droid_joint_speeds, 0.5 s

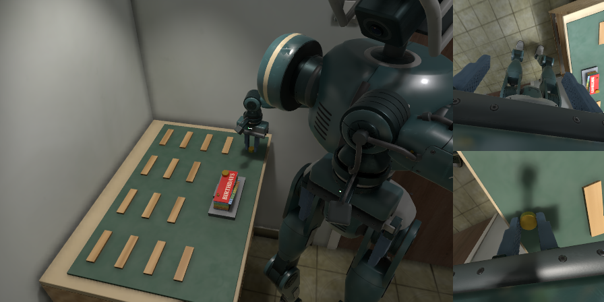R joints -61 -14 62 121 47 -79 -81, -85 -434 66, -1 0 -100, 34 -94 0, 25. L joints 110 35 -83 118 113 -99 86, 339 98 438, 0 0 -100, 0 -100 0, 110. Torso joints 486. Base. Camera 678 199 862, -54 -55 -64, -70 71 -2

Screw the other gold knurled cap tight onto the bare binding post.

[0.09, 0.15, -0.29, 0.44, -0.25, -0.28, -1.02, 0.88, 0.00, 0.00, 0.00, 0.00, 0.01, 0.00, 0.00, 0.00, -0.003, 0.000, 0.000, 0.000]
